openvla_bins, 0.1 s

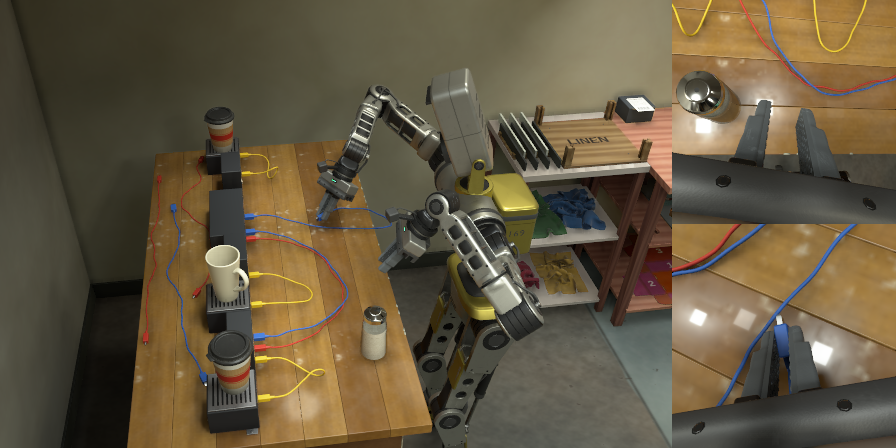R -38 -28 2113, -45 87 21, -69 -49 54, 10. L 113 90 1691, -57 64 52, 3 -61 79, 24. Base. Camera 2411, 0 -79 -61

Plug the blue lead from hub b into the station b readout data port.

122 120 128 143 123 141 1 128 128 128 128 128 128 56 128 128 128
